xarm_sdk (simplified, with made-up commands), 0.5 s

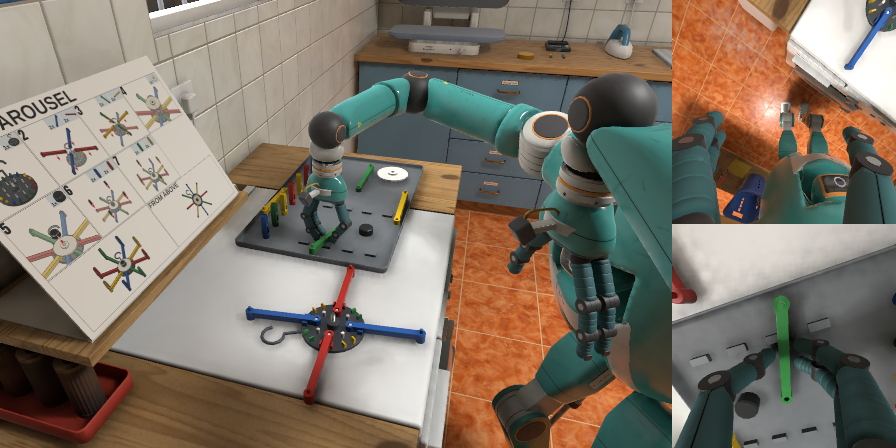R 511 -340 26, 3 3 -100, 68 -73 0, 20, tips 0 -18 145, 12 19 146, -12 19 146. L 346 136 206, 0 0 -100, 0 -100 0, 126, tips 0 75 145, 12 -74 147, -12 -74 147. Base. Camera 707 483 589, -22 -82 -54, -97 26 -1
right.set_servo_cartesian([511.2, -339.9, 26.0, -179.9, -2.3, 42.9])
right.set_gripper_position(132)
right.move_thumb(0.0, -18.0, 145.4)
right.move_index(11.5, 18.6, 146.4)
right.move_middle(-11.5, 18.8, 146.2)
left.set_servo_cartesian([346.1, 136.0, 206.1, 180.0, 0.0, 0.0])
left.set_gripper_position(850)
left.move_thumb(0.0, 75.1, 145.4)
left.move_index(11.5, -74.1, 146.5)
left.move_middle(-11.5, -74.1, 146.5)
base.move(0.0, 0.0, 0.0)

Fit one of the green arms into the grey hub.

right.set_servo_cartesian([511.5, -340.0, 22.9, -180.0, -2.3, 42.9])
right.set_gripper_position(39)
right.move_thumb(0.0, -11.4, 145.4)
right.move_index(11.5, 9.9, 146.4)
right.move_middle(-11.5, 11.1, 146.2)
left.set_servo_cartesian([346.0, 136.0, 206.2, 180.0, 0.0, 0.0])
base.move(0.0, 0.2, 0.0)
